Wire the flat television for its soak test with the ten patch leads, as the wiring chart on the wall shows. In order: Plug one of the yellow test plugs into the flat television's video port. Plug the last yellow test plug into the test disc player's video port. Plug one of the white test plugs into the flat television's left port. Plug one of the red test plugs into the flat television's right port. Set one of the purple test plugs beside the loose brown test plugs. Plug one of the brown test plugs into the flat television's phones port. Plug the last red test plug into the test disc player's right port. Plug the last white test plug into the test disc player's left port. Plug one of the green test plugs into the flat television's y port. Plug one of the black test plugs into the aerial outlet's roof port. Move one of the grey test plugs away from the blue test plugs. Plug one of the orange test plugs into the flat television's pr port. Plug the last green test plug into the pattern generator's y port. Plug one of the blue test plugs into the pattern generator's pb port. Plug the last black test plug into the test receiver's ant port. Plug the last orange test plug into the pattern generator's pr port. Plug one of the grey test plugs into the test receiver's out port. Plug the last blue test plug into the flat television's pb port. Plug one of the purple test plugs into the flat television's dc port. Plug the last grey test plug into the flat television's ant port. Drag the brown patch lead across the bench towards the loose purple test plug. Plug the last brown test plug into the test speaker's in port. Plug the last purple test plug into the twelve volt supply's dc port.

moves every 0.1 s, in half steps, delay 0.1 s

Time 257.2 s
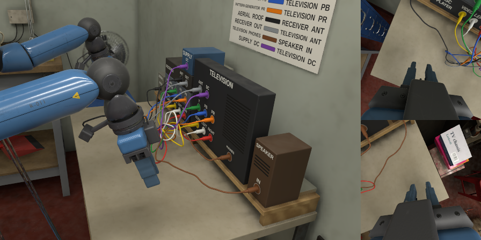C525 R492597379534594504514500401026e399554345 L443597515527594521561500421027e370556448

hold
hold
hold
hold
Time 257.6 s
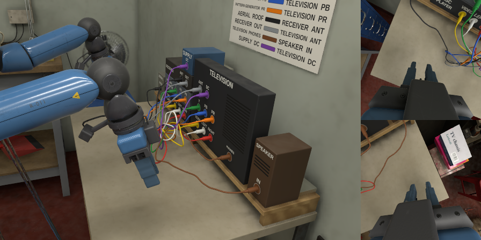C525 R492597379534594504514500401026e399554345 L443597515527594521561500421027e370556448

hold
hold
hold
hold
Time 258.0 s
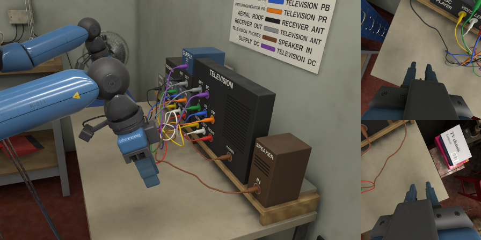C525 R492597379534594504514500401026e399554345 L443597515527594521561500421027e370556448

done
